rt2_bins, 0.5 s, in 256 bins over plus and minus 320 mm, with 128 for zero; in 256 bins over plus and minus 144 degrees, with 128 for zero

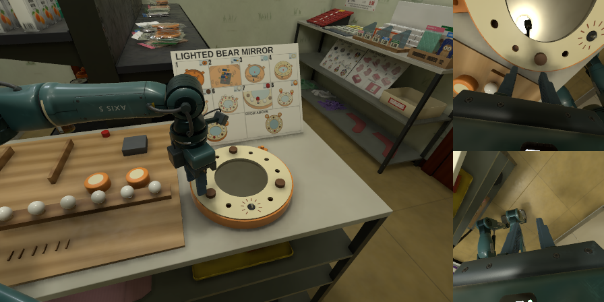R 316 -315 158, 0 0 -100, -6 -100 0, 30. L 418 192 79, 0 0 -100, -63 -78 0, 41. Base. Head 17 39. Camera 111 25 450, 74 23 -63, 30 -96 0

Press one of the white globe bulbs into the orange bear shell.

0 128 128 128 128 128 128 185 121 156 133 129 128 173 154 128 128 128 128 128
